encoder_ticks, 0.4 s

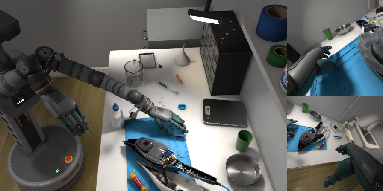R joints 124 14 -75 56 -100 100 -139, 524 -67 302, 0 0 -100, 100 0 0, 96, tips 15 -12 123, 21 106 124, 4 106 125, -13 107 122, -28 104 102. L joints 65 23 -36 54 21 -54 43, 714 249 5, 37 -9 -92, -87 -37 -31, 53, tips 21 -59 116, 25 -133 108, 4 -122 122, -13 -112 120, -33 -112 97. Torso joints 413. Camera 1066 -396 1027, -41 55 -73, 82 57 -3
3463,2208,1189,2686,910,3185,464,96,15,-12,123,21,106,124,4,106,125,-13,107,122,-28,104,102,2782,2314,1634,2662,2282,1439,2534,53,21,-59,116,25,-133,108,4,-122,122,-13,-112,120,-33,-112,97,413

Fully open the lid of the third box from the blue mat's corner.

3463,2207,1189,2685,909,3185,463,96,15,-12,123,21,106,124,4,106,125,-13,107,122,-28,104,102,2756,2319,1654,2664,2281,1487,2563,63,18,-48,120,25,-133,108,4,-122,122,-13,-113,120,-33,-114,95,413
